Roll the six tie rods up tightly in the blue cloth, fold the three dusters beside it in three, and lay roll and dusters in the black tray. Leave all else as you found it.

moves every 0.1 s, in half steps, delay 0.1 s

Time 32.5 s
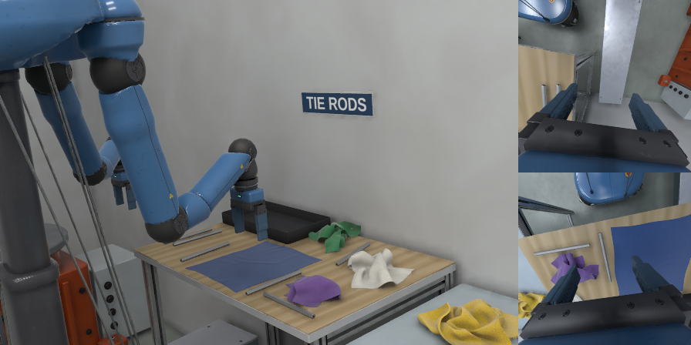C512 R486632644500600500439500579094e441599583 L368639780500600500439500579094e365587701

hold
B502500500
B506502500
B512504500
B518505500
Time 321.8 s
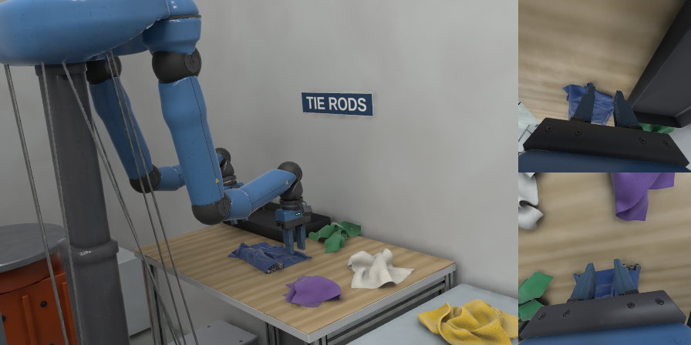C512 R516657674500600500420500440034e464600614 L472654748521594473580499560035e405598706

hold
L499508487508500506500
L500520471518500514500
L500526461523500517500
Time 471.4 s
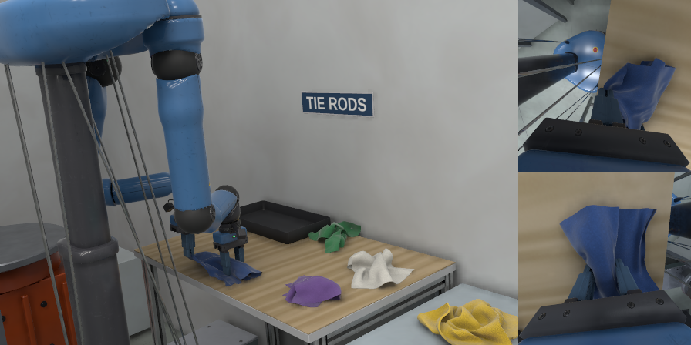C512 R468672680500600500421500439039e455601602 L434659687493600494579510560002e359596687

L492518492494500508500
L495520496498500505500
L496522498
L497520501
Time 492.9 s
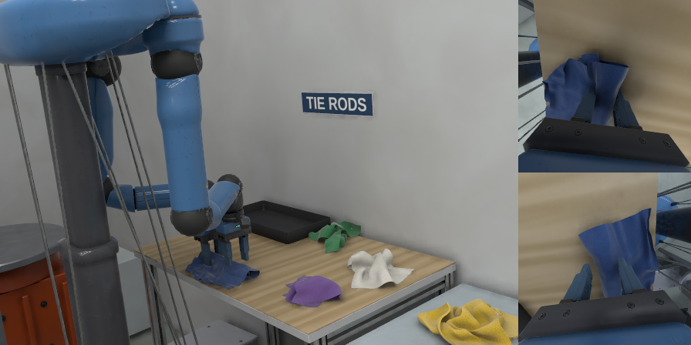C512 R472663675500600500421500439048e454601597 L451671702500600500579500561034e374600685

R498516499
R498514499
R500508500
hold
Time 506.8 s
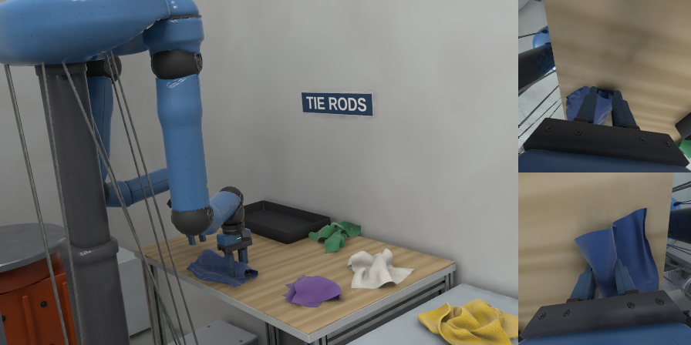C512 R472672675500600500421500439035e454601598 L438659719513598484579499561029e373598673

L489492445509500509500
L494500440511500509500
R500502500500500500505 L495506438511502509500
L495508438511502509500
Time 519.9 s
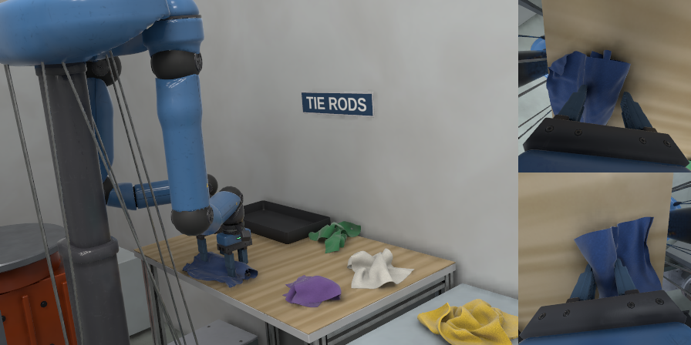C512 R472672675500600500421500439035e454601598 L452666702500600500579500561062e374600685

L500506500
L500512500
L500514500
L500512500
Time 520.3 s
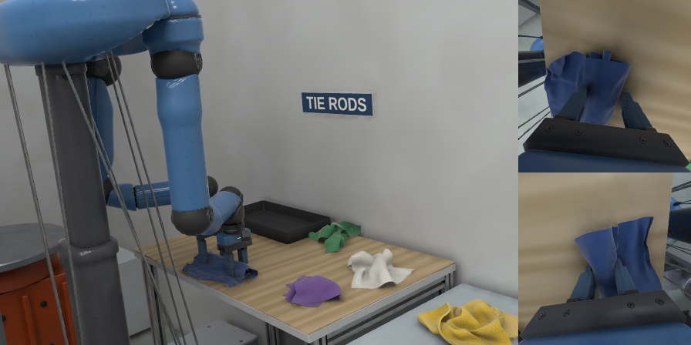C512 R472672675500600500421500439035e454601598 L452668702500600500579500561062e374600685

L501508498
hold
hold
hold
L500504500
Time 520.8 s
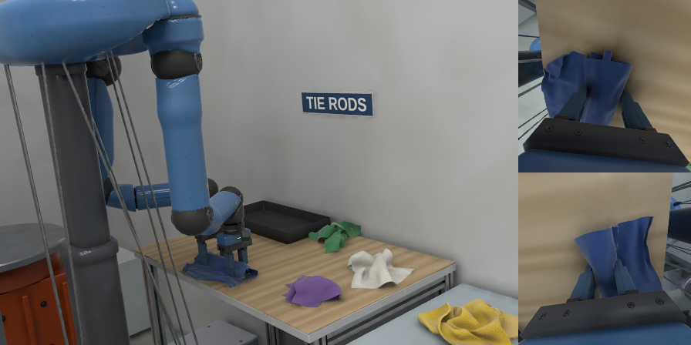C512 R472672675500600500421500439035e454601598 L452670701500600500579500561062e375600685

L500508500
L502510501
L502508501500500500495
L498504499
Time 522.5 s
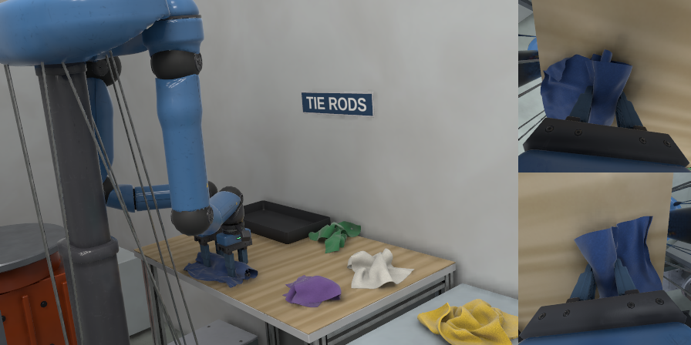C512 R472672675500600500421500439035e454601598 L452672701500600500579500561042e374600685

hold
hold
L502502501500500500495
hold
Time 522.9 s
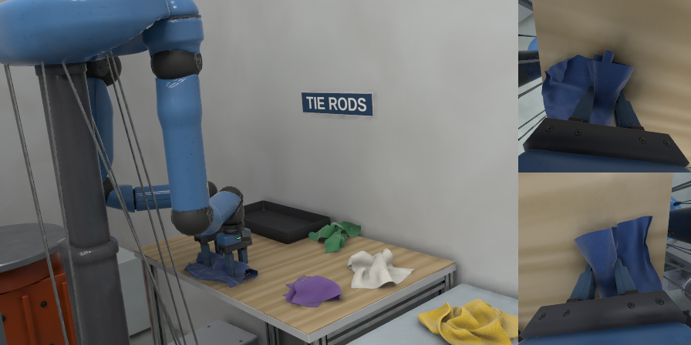C512 R472672675500600500421500439034e454601598 L452672701500600500579500561036e374600685

R500502500500500500505
hold
L502502501500500500495
hold
hold
L500502500500500500505
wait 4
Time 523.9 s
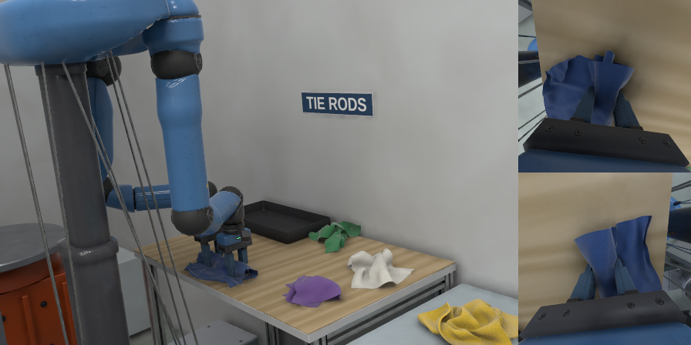C512 R472672675500600500420500439034e454601598 L452672701501600500579499561035e374600685

R504500502508498492500 L504498502505500494500
R505498502513498486500 L506496505510500487500
R506496505512500483500 L508494506514500484500
R506494505512500483505 L506494505514500482505
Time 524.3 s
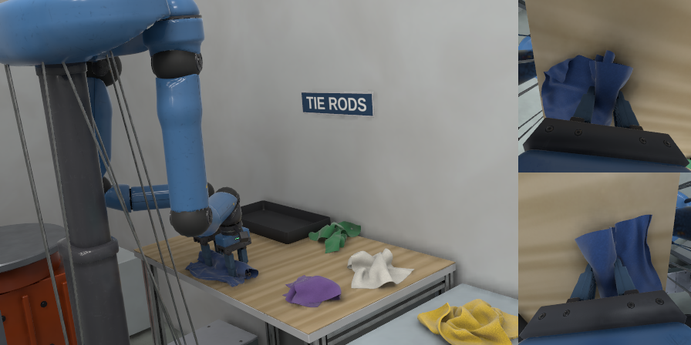C512 R472671676507600506421509440034e454601595 L452671702507600505579491560035e371599685

R506494505514500482505 L506494505513500482505
R506494505514498482505 L508494506512500483505
R508496506512498483505 L508494506514500484505
R510496507512500483505 L508494506514500482505
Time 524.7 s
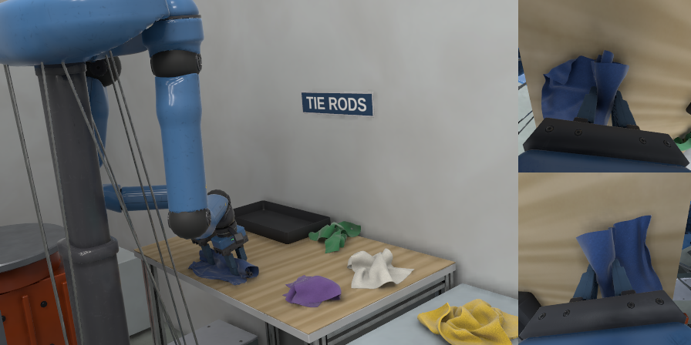C512 R473670677518597515423524441028e454600590 L454670703518597514577477559028e365598685

R509494509514500484505 L509494509513500482505
R511494509514500482505 L513494510512500483505
R515494511513500482505 L515494511512500483505
R517494512512500483505 L517494512513500482505
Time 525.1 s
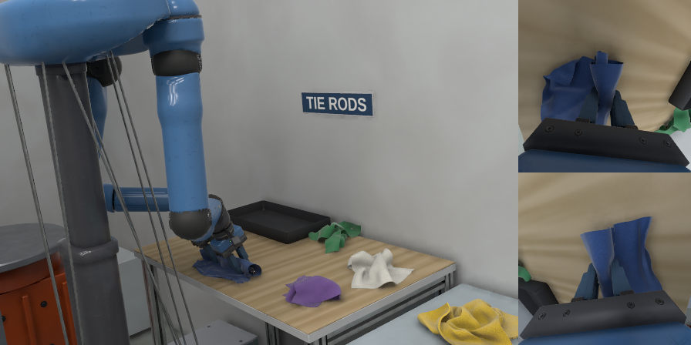C512 R476669679532591525427541445025e455599586 L456669705532591525573459555023e360596687

R517494512514500484505 L515494511514500484505
R516494514514500482505 L515494511514500484500
R516494514514500482505 L516496514513500482500
R516494514514500484505 L518496514513500482500
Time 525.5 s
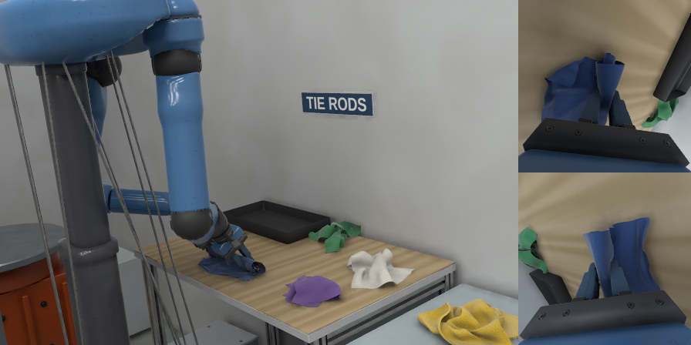C512 R480668682544583534434555449023e455599584 L460667708543584534567445550020e358596688

R518496513512500483500 L518494513512500483500
R519496515512500483500 L518496514514500484500
R519496515512500483500 L519496515514500484500
R519494515512500483500 L521496516512498483500
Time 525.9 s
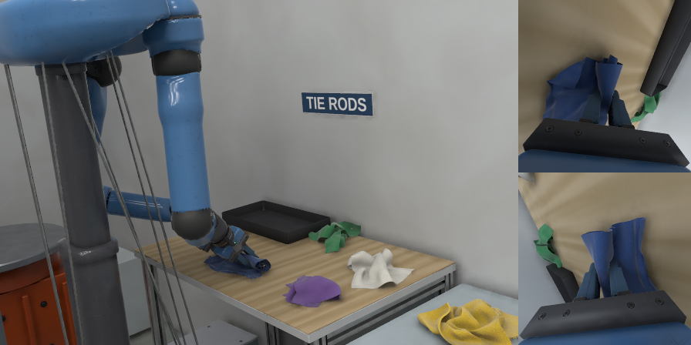C512 R484667685553574542441568455021e456599584 L464667711554573542559432544019e357596689

R520494513511500485500 L521496516511498485500
R520494513511500485500 L519494515511500485500
R518494514513500486500 L518494514512500483500
R516496514511500485500 L516496514511500485500
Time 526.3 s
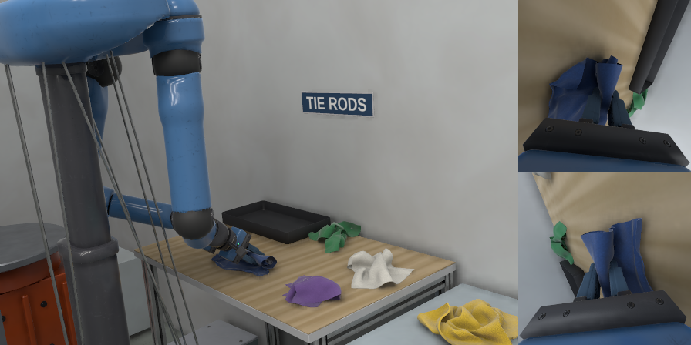C512 R489666688561563548450578462021e456599586 L469666714561563548550422538019e359596689

R510496507507500490500 L510496507506500492500
hold
hold
hold
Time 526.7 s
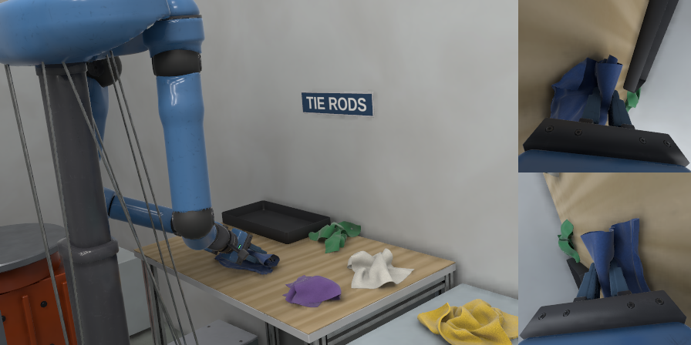C512 R490666690565557550454582465021e456600587 L470665716565558550546418535019e361597689

hold
hold
hold
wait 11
R503498499494500508505 L501500503494500508507
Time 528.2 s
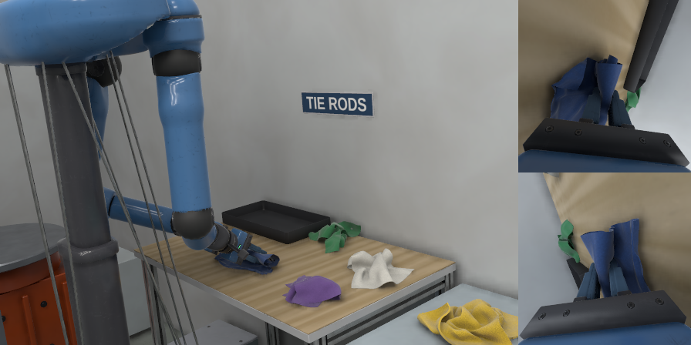C512 R490666690565557550454582465021e456600587 L470665716565558550546418535019e361597689

R503498499488500517500 L503498503488500517500
R502498501485500519500 L503496503485500519500
R504498502485500519500 L502498501485500519500
R503496503485500519500 L504498502485498519500
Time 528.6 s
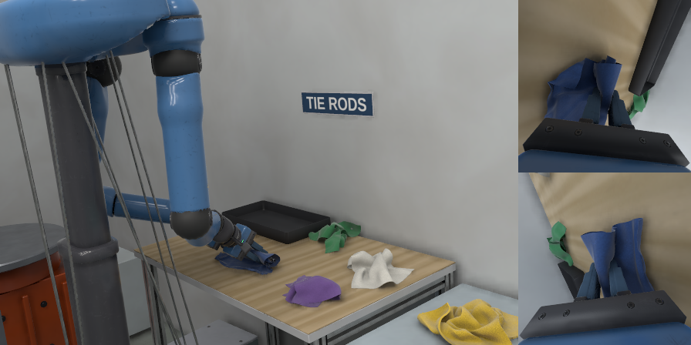C512 R491666690558567545446574459020e455600588 L471665716558568545554426541019e362597687

R501496503485500519500 L504496502485498519500
R501496503485500519500 L504496502485500519500
R501496503485500519500 L504498502486500518500
R503496503485500519500 L504498502486500518500
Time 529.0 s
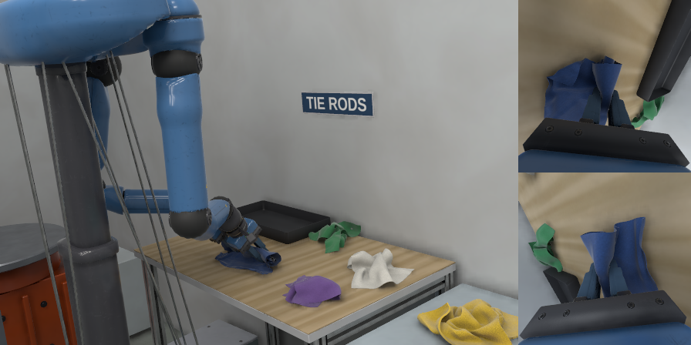C512 R492665690545582535435558450020e454600591 L472665717545582535565442549019e367598685

R503498503485500519500 L505496502485500519500
R503498503485500519500 L505498502485500519500
R503498503485500519500 L505498504485500519500
R503498503485500519500 L505498504485498519500
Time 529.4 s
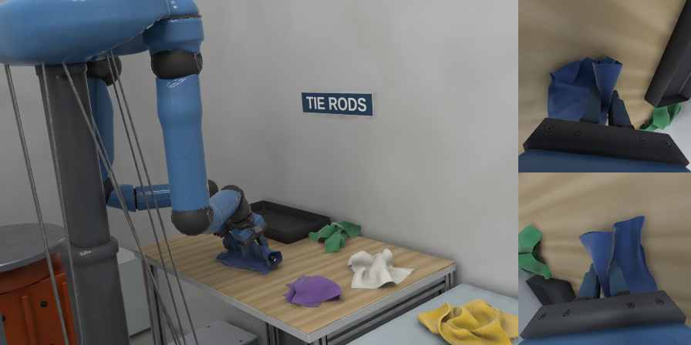C512 R492665691532591525428541444020e454601598 L472665717533591525573459555018e375600685

R504498502485500519500 L504500502485498519500
R504498502485500519500 L504500502485500519500
R504498502485500519500 L505500504485500519500
R503498503485500519500 L505500504485498519500
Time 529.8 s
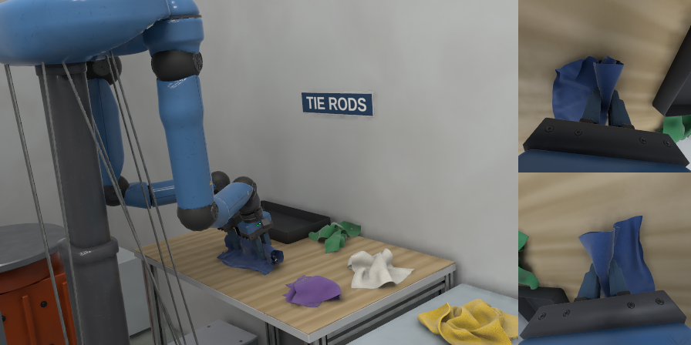C512 R493665692518597514423523441020e456601607 L473665718519597514577477559018e385601687

R504498502485500519500 L503498503487498520500
R504498502485500519500 L505498504487500520500
R503498503486500518500 L503500503485500519500
R502498501491500511500 L501500503
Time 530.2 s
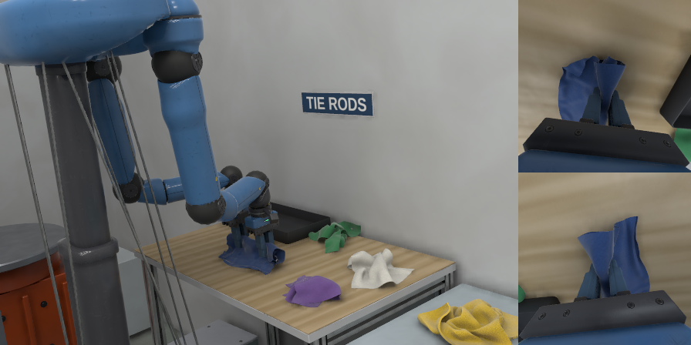C512 R494665692503600503421504439020e461600616 L474665719504600503580496560018e395601690

L500500500498498504500
hold
L498498499
hold
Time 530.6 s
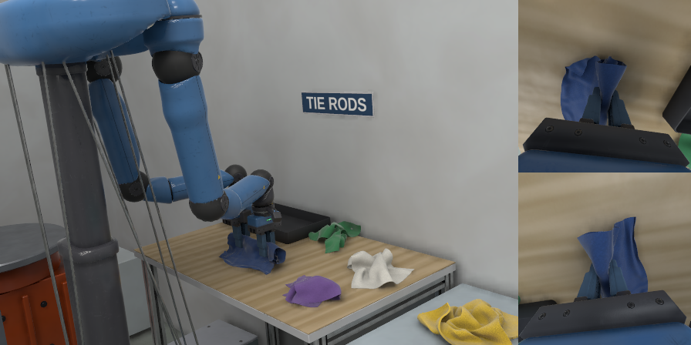C512 R494665692500600500421500439020e462599619 L474665719500600500579500561018e399600692

hold
hold
hold
hold
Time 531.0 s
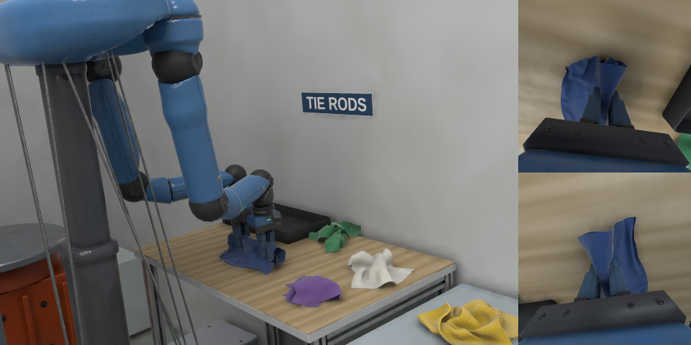C512 R494665692500600500420500439020e462599619 L474665719500600500579500561018e399600692

hold
hold
R500498500
hold
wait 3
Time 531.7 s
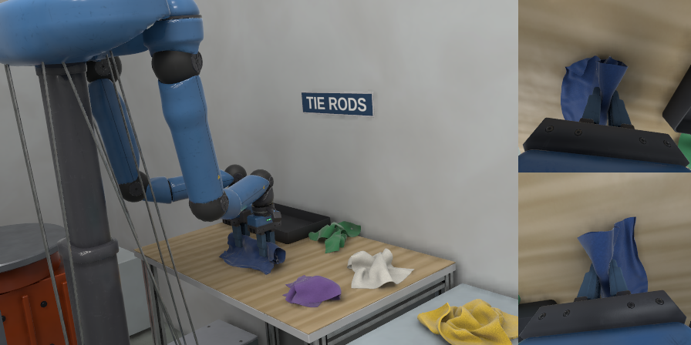C512 R494665692500600500421500439020e462599619 L474665719500600500579500561018e399600692

hold
hold
hold
hold
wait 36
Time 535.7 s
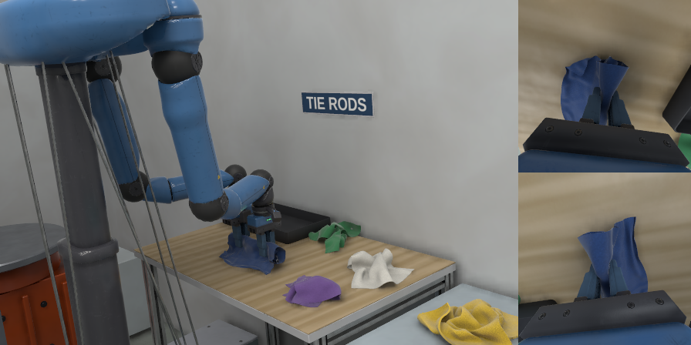C512 R494665692500600500420500439020e462599619 L474665719500600500579500561018e399600692

hold
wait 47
L500500500500500500540
L500500500500500500540
L500500500500500500540
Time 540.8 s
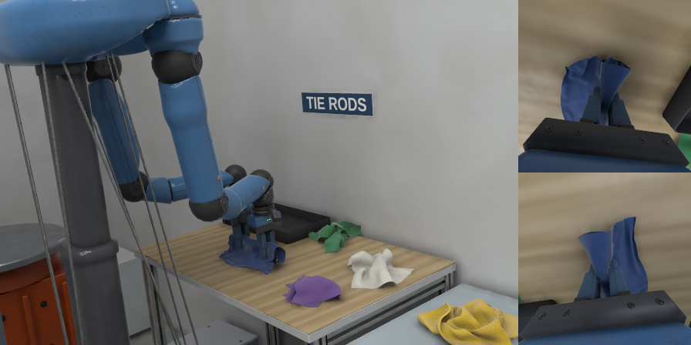C512 R494665692500600500420500439020e462599619 L474665719500600500579500561020e399600692

L500500500500500500540
L500500500500500500531
hold
hold
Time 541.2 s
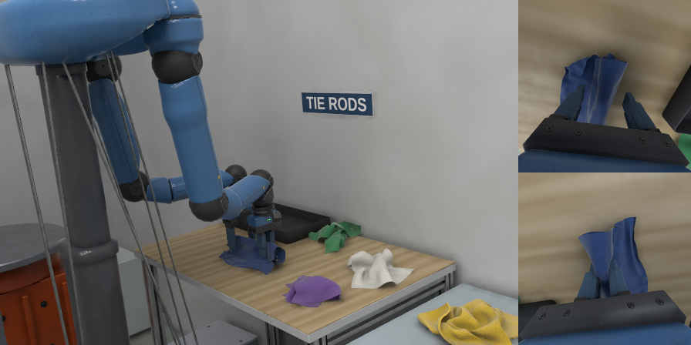C512 R494665692500600500421500439020e462599619 L475665719500600500579500561072e399600692

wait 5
L500502500
L501510498
L502516496500500500503
L502518495
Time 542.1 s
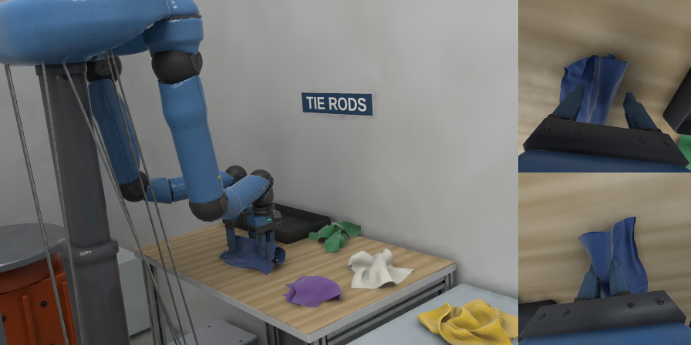C512 R494665692500600500421500439020e462599619 L475666719500600500579500561072e400600692

L502518495
L502516496
L500514496
hold
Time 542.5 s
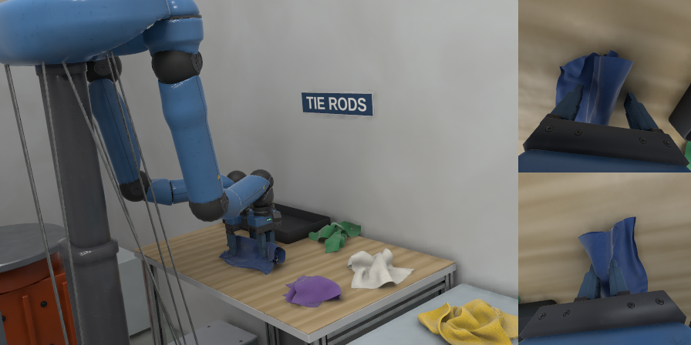C512 R494665692500600500421500439020e462599619 L475670718500600500579500561075e400600692

hold
hold
L500500500
hold
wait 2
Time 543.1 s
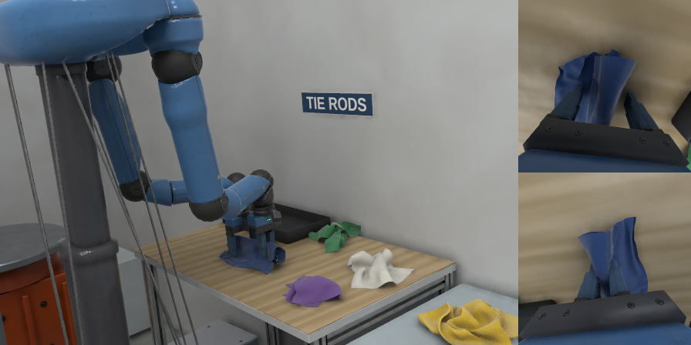C512 R494665692500600500421500439020e462599619 L475671718500600500579500561075e400600692

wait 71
L500498500500500500495
hold
L500500500
hold
hold
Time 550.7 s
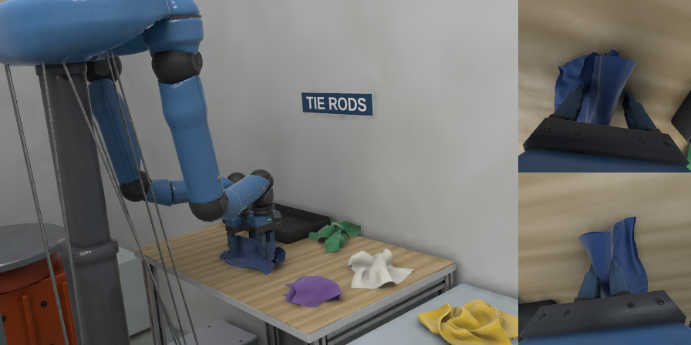C512 R494665692500600500421500439020e462599619 L475671718500600500579500561070e400600692

L498500499500500500495
hold
L498500499500500500495
hold
